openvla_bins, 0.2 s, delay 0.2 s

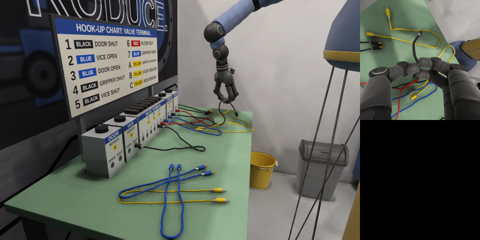R 248 -100 1187, 20 85 48, 60 28 -75, 0, tips 0 -12 159, 15 5 160, -15 4 160. Base. Camera 1287, 0 -94 -33

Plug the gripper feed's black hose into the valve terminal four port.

128 128 128 128 128 128 0 128 128 128 128 128 128 128 128 128 128 128 128
